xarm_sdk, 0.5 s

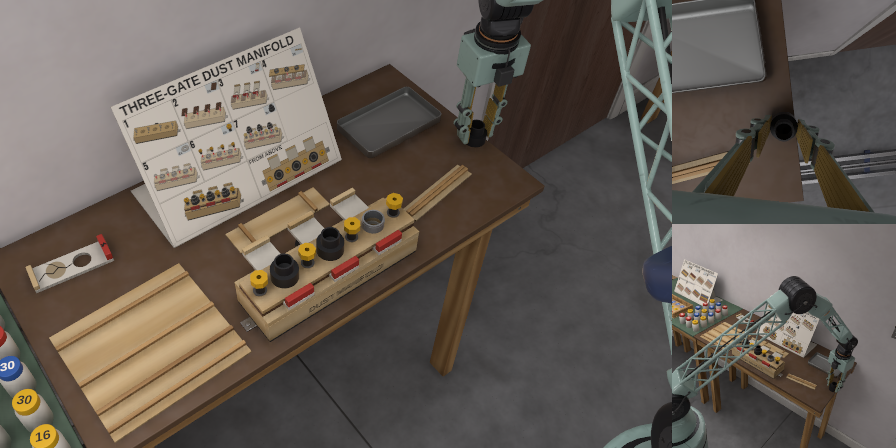R 808 -418 35, 0 0 -100, -27 -96 0, 50. Camera 69 573 1117, 50 -40 -77, -61 -79 1
arm.set_servo_cartesian([808.0, -417.9, 34.8, 179.8, -0.3, -15.8])
arm.set_gripper_position(241)

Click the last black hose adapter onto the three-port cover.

arm.set_servo_cartesian([807.6, -415.6, 71.2, 179.8, -0.4, -15.8])
arm.set_gripper_position(197)
